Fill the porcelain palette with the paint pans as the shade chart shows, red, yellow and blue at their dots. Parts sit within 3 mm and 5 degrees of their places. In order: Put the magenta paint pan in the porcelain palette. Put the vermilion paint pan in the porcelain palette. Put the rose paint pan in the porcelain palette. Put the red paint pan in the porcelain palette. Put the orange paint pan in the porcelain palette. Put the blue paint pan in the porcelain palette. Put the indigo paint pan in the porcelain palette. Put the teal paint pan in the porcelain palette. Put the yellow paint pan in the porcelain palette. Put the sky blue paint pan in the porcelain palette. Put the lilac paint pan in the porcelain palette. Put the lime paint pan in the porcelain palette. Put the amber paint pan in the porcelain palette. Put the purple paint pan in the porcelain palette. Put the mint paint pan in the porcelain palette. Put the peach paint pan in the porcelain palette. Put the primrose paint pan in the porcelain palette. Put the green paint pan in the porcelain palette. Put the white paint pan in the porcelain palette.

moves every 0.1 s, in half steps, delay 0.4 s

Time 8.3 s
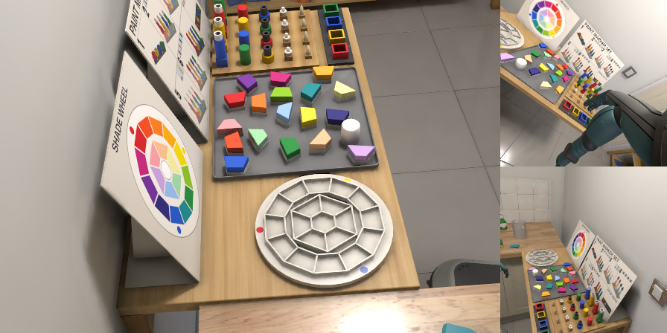C546 R578650520500600500402500517081t513490603i518589604m503590605e643608451

hold
R497500501 B504498502
B513494506
B526488513
B539483519
B549478524
B556476527
R499500502 B559474529
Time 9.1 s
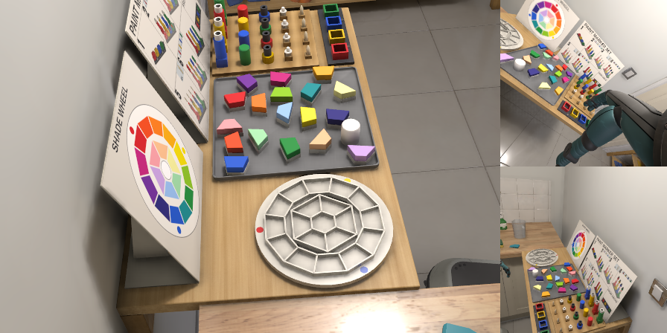C546 R575650521500600500401500516081t513490603i518589604m503590605e641608452

B558475529
B554476527
B546480524
B536484519
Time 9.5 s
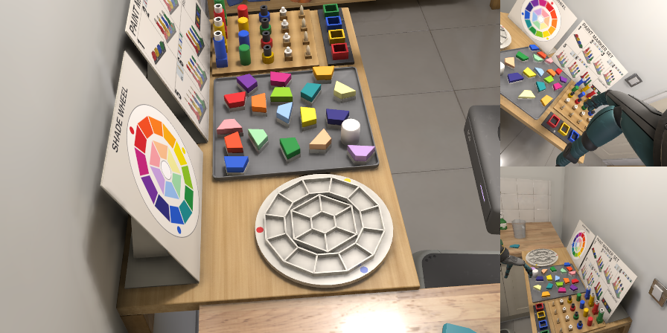C546 R550650528500600500400500509081t513490603i518589604m503590605e623608463

B524489512
hold
hold
hold
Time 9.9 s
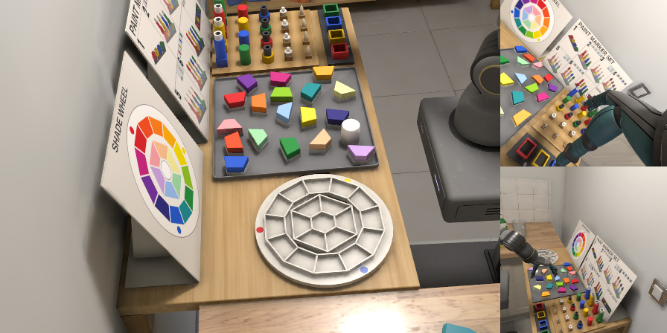C546 R525650533500600500400500502081t513490603i518589604m503590605e602608473

hold
hold
R490512498500510500500t500502501i500498501m500497500
R484524492500524500500t500508501i500492501m500492500
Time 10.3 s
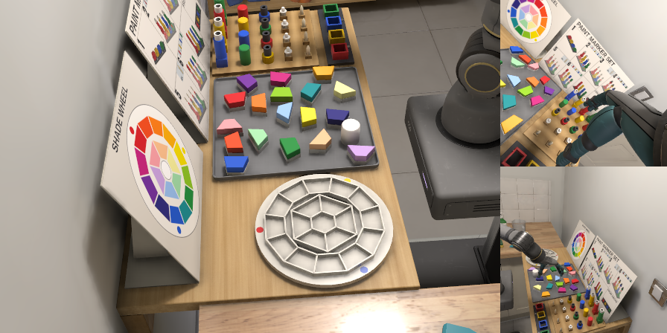C546 R521650533500600500400500501081t513490603i518589604m503590605e596608476

R470546484500544500500t500511501i500489501m500488500
R459562478500564500500t500512500i500488500m500488500
R450576473501580498500t500512500i500489500m500488500
R446582467501590498500t500512500i500489500m500488500
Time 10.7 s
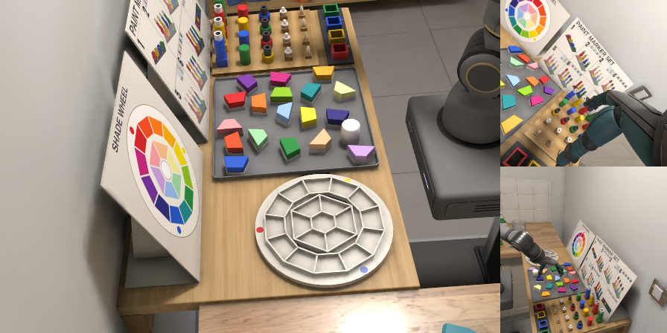C546 R520650533500600500400500502081t513490603i518589604m503589605e596608476

R446580462500592500500t500504500i500498500m500499500
R446576461501592503500t501515498i500492499m500496499
R452570458501592503500t500504500i500496500m500496500
R455568455501598503500t500503500i500496500
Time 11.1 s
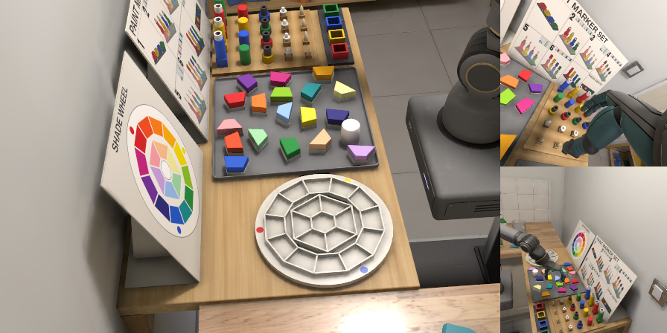C546 R514660530501600500407501536058t513504604i518574605m503575605e599609472

R458562452501600503500t500500501i500499500m500500501
R461558451502604501500t501514497i500491498m500497499
R466550453502596501500t500499500i500499500m500499500
R473544458502584501500m500498500
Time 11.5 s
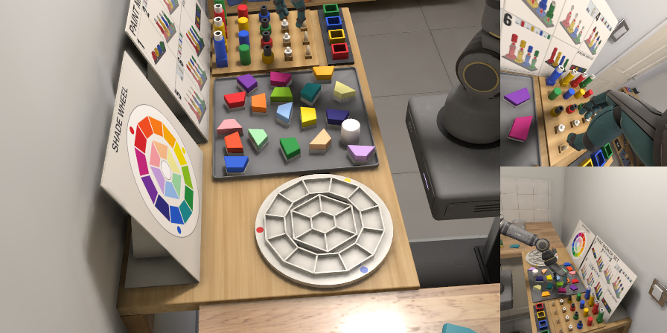C546 R505675522501600499441501580038t513516604i518565605m503568605e592608473

R482536468502562501500i500504501e428532526
R491532479502542501500
R495534490500524500500
R497538497
